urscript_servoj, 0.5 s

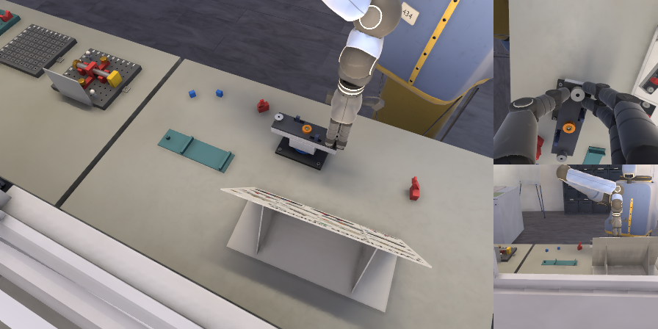R joints 120 15 -103 120 -72 23 163, 572 70 969, 1 0 -100, 85 53 1, 20, tips 0 -22 176, 15 21 177, -15 21 177. Torso joints 554. Base. Camera 1088 376 1746, -29 -44 -85, -77 63 -6
servoj([2.1017, 0.2685, -1.7898, 2.0951, -1.2539, 0.3947, 2.8425])
rq_move(221)
set_thumb([0.000, -0.022, 0.176])
set_index([0.015, 0.021, 0.177])
set_middle([-0.015, 0.021, 0.177])
set_torso([0.554])
set_base([0.000, 0.000, 0.0000])

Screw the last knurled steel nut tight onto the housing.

servoj([2.1322, 0.2632, -1.8201, 2.0932, -1.2196, 0.4095, 2.3154])
rq_move(216)
set_thumb([0.000, -0.024, 0.176])
set_index([0.015, 0.022, 0.177])
set_middle([-0.015, 0.022, 0.177])
set_base([0.000, 0.000, 0.0005])
